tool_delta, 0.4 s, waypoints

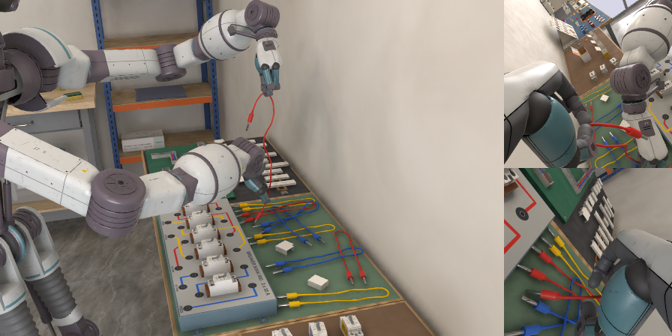R 16 742 1549, 43 89 15, -20 -7 98, 11, tips 24 35 133, 26 80 135, 8 54 92. L 33 422 1575, 1 100 -3, -25 3 97, 0, tips 25 -49 133, 28 -65 135, 8 -56 79. Base. Camera 843, -1 38 92, 100 4 0

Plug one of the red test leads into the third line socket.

R500500500500500500501t500500500i500500500m500501501 L502499497500500500500t503477485i505521485m500500500 B500500500
